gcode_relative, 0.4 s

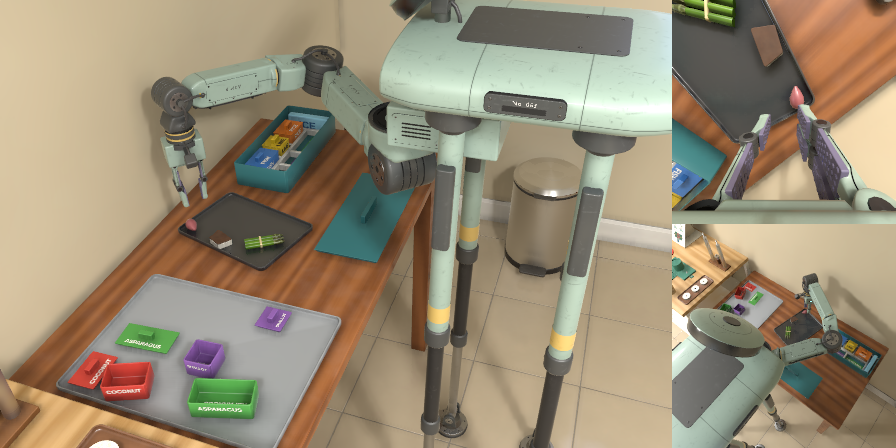R 713 45 92, 0 -1 -100, 71 70 -1, 34. Base. Camera -110 1132 961, 32 -74 -60, -93 -36 -5

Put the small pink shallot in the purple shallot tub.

G91 G1 X3.4 Y19.9 Z-19.1 A0.2 B0.0 C5.0 S33.8
